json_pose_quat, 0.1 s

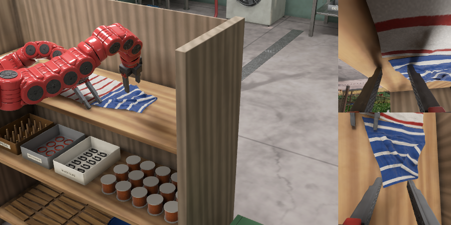R 716 -29 1102, 15 44 -88, 86 39 34, 50. L 587 91 995, 34 -61 -72, 87 49 0, 50. Camera 232 -1536 1838, 34 81 -48, 92 -40 -2
{"right": {"position": [0.716, -0.029, 1.102], "rotation": [0.050, -0.501, -0.831, -0.236], "gripper": 0.050}, "left": {"position": [0.587, 0.091, 0.995], "rotation": [0.325, 0.468, 0.800, -0.190], "gripper": 0.050}}

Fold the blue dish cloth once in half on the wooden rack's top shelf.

{"right": {"position": [0.717, -0.028, 1.097], "rotation": [0.041, -0.498, -0.837, -0.224]}, "left": {"position": [0.587, 0.091, 0.994], "rotation": [0.324, 0.467, 0.800, -0.192]}}
